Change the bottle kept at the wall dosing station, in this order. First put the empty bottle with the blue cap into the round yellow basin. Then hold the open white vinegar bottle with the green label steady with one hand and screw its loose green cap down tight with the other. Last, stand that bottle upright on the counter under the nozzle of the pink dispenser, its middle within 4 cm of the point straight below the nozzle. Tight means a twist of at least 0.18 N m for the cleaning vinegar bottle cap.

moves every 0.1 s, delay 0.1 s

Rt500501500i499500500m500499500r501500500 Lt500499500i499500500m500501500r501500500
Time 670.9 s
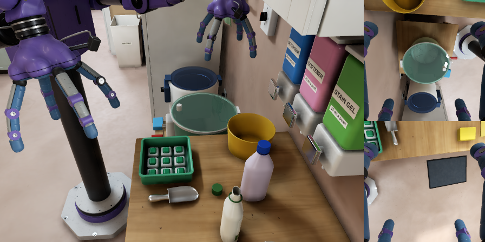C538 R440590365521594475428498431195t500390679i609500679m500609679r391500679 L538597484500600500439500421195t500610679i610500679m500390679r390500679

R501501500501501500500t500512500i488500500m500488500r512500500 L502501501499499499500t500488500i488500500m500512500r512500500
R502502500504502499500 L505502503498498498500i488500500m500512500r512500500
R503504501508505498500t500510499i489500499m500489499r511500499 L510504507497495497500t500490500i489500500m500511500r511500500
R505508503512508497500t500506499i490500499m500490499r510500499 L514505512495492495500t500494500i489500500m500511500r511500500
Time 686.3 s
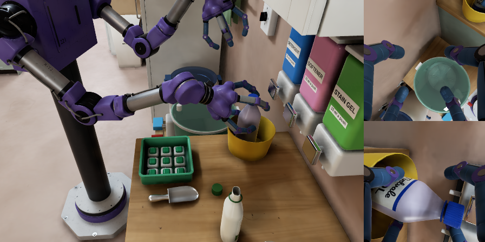C538 R561640443589544515543434439099t500440679i560500679m500559679r440500679 L548606522546587480488484402100t500560679i559500679m500441679r441500679

R499496500
R497495499
R493492498
R487489498
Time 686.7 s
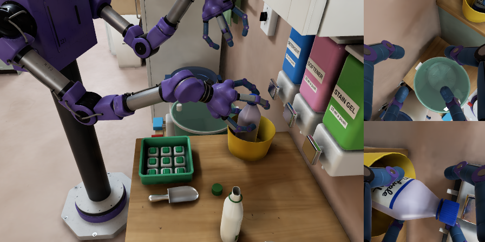C538 R561638443589544515543434439099t500440679i560500679m500559679r440500679 L548606522546587480488484402100t500560679i559500679m500441679r441500679

R478484496
R471482495
R468483495
R470485495
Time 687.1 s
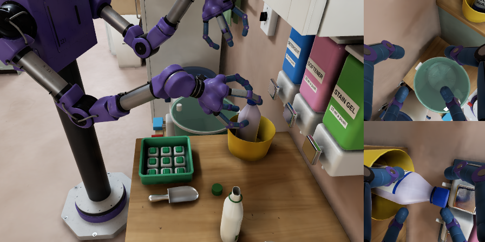C538 R552632442589544515543434439099t500440679i560500679m500559679r440500679 L548606522546587480488484402100t500560679i559500679m500441679r441500679

R477489496
R485493498
R493497499
hold
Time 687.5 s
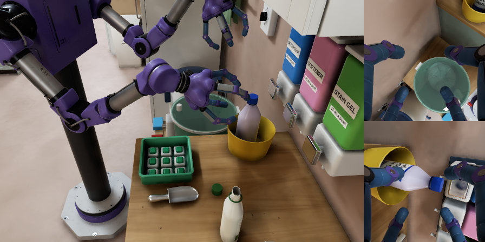C538 R542627440589544515543434439099t500440679i560500679m500559679r440500679 L548606522546587480488484402100t500560679i559500679m500441679r441500679

hold
hold
R499501497499501503500t500506500i495500500m500495500r506500500
R498503493497501505500t500510500r510500500
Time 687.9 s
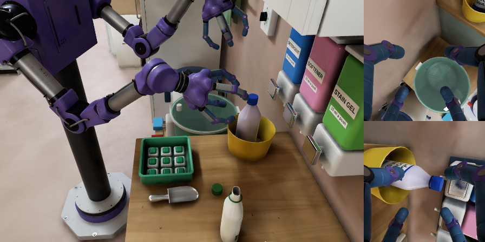C538 R541627440588544515543434439099t500440679i560500679m500559679r440500679 L548606522546587480488484402100t500560679i559500679m500441679r441500679

R498505486495502509500t500505500i495500500m500495500r505500500
R497508479493503513500t500505500i494500500m500494500r505500500
R495511471491505518500t500501500i499500500m500499500r501500500
R494512465490507521500t500505499i493500498m500494498r508500498
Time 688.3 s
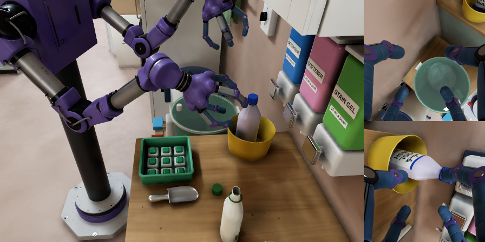C538 R540630433581558508551436443084t500449679i553500679m500552679r448500679 L548606522546587480488484402100t500560679i559500679m500441679r441500679

R494512460489508524500t500501500i499500500m500499500r501500500
R494512459488508526500t500505499i492500498m500491498r508500498
R493510459488509526500t500499501i500500501m500500501r498500501
R492510461488509526500
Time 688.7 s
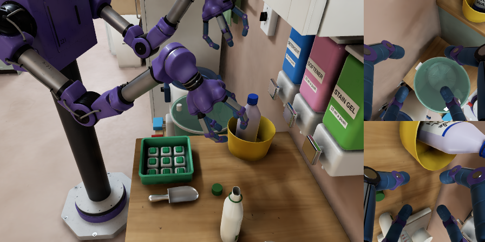C538 R537637415557582489565447446075t500453678i548500678m500547678r454500678 L548606522546587480488484402100t500560679i559500679m500441679r441500679

R491510462489509526500
R490511464490509525500t500499500
R489512468491508521500
R489515474492506518500
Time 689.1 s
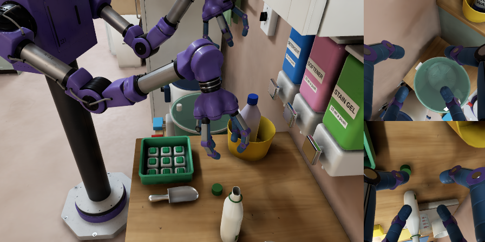C538 R531641399522593471575465444079t500451679i549500679m500550679r450500679 L548606522546587480488484402100t500560679i559500679m500441679r441500679

R491520481494504513500
R494524488496503509500
R497524493
R500520497498500501500
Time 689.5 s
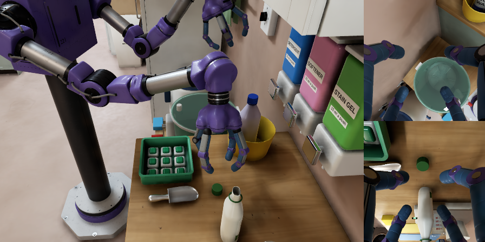C538 R527650391504593464577474441080t500450679i549500679m500550679r450500679 L548606522546587480488484402100t500560679i559500679m500441679r441500679

R500515499
R500509500
R500504499500500500500
hold
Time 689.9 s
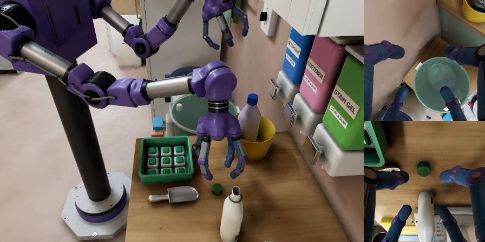C538 R527655390504593463577473442080t500450679i549500679m500550679r450500679 L548606522546587480488484402100t500560679i559500679m500441679r441500679

R500500500
hold
R500501500t500505500i495500500m500495500r505500500
R500505499
R500510498t500505500i494500500m500495500r505500500
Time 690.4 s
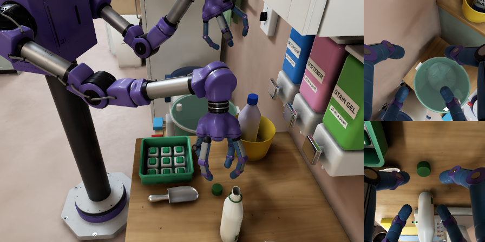C538 R527656390504593463577473442075t500453679i547500679m500548679r452500679 L548606522546587480488484402100t500560679i559500679m500441679r441500679

R501519496t500505500i494500500m500495500r505500500
R501526495t500505500i495500500m500495500r505500500
R500529496t500505500i494500500m500495500r505500500
R500528498t500505500i494500500m500495500r505500500
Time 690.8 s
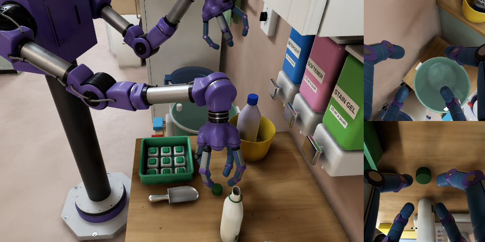C538 R528665388503593463577474442062t500459679i541500679m500542679r458500679 L548606522546587480488484402100t500560679i559500679m500441679r441500679

R500523499t500505500i494500500m500495500r505500500
R500516500t500505500i494500500m500495500r505500500
R500509500t500505500i494500500m500494500r506500500
R500505500t500505500i494500500m500494500r506500500
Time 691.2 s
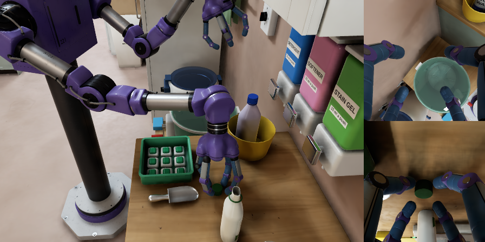C538 R527673388504593463577474442050t500466679i534500679m500536679r464500679 L548606522546587480488484402100t500560679i559500679m500441679r441500679

Rt500504501i494500500m500494500r506500500
R500502500t500504501i494500500m500494500r506500500
Rt500504501i494500500m500494500r506500500
Rt500505500i494500500m500494500r506500500
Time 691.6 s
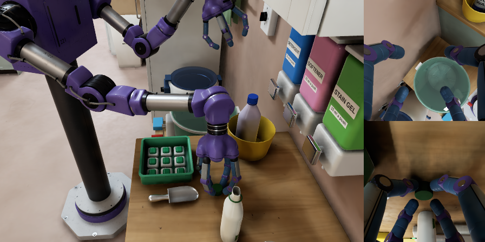C538 R528674388504593463577474442036t500473679i527500679m500529679r471500679 L548606522546587480488484402100t500560679i559500679m500441679r441500679

Rt500506500i494500500m500494500r506500500
Rt500501499i497500499m500498499r502500499
Rt500505497i492500495m500492495r508500495
Rt500508495i487500492m501487492r514499492
